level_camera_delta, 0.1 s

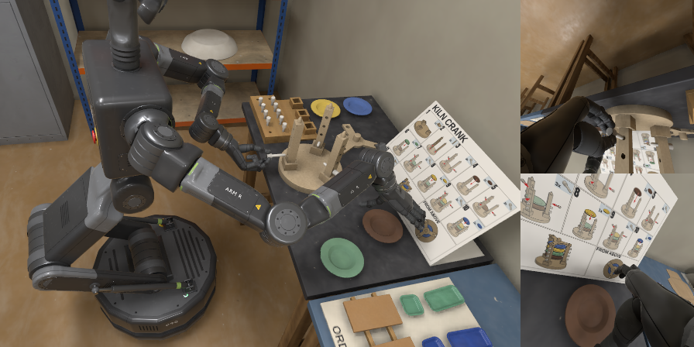R 469 803 625, 0 100 0, 96 0 -28, 96, tips 15 -36 107, 21 130 107, 4 130 108, -13 131 104, -31 125 83. L 108 790 824, 98 -3 20, -12 -87 48, 8, tips 15 -36 125, 24 -60 126, 7 -59 125, -10 -42 58, -21 -41 53. Base. Camera 1669, 8 73 68, 99 -11 0

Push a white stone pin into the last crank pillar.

Rt500500500i500500500m500500500r500500500l500500500 L502500500500500501492t500494498i499506498m500502499r500500500l500500500 B500500500
